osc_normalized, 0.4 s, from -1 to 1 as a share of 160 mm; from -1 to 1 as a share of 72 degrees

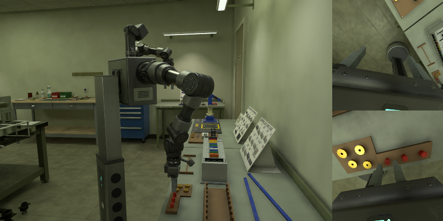R 41 -507 62, 1 0 -100, -63 -78 0, 28. L 519 362 478, 0 0 -100, 0 -100 0, 110. Base. Camera -549 -1492 605, 48 86 -15, 87 -49 -2

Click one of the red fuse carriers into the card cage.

[-0.008, 0.004, -0.155, 0.000, 0.000, 0.000, 0.49, 0.000, 0.000, 0.000, 0.000, 0.000, 0.000, -1.00, 0.000, 0.000, 0.000]
